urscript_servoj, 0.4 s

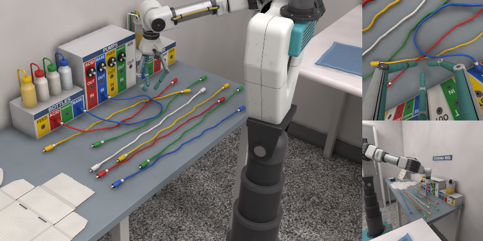R joints 62 57 -80 99 71 -77 26, 564 -352 837, 3 0 -100, 96 29 3, 28, tips 0 -21 199, 17 10 199, -17 10 200. Torso joints 428. Base. Camera -275 1092 1795, 37 -75 -55, -89 -46 3
servoj([1.0787, 0.9982, -1.3952, 1.7296, 1.2359, -1.3513, 0.4548])
rq_move(214)
set_thumb([0.000, -0.021, 0.199])
set_index([0.017, 0.010, 0.199])
set_middle([-0.017, 0.010, 0.200])
set_torso([0.428])
set_base([0.000, 0.000, 0.0000])

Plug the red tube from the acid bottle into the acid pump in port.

servoj([1.0532, 1.0723, -1.3744, 1.6923, 1.2848, -1.3436, 0.5283])
set_middle([-0.018, 0.010, 0.200])
